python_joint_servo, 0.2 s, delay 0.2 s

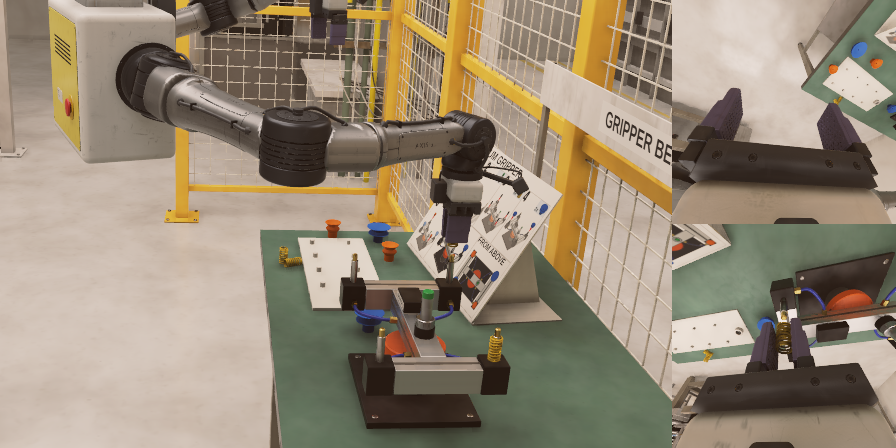R joints 75 81 -77 92 88 -89 31, 451 -570 220, 0 0 -100, -34 -94 0, 19. L joints 96 35 -69 77 89 -115 43, 596 245 429, 0 0 -100, 0 -100 0, 94. Torso joints 368. Camera -401 -1733 740, 44 83 -34, 89 -45 6
right.servo_j([1.313, 1.417, -1.341, 1.606, 1.532, -1.551, 0.536])
right.gripper.move(0.019)
left.servo_j([1.675, 0.609, -1.196, 1.352, 1.562, -2.013, 0.758])
left.gripper.move(0.094)
torso.move(0.368)

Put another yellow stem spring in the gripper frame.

right.servo_j([1.297, 1.416, -1.347, 1.605, 1.529, -1.529, 0.535])
right.gripper.move(0.000)
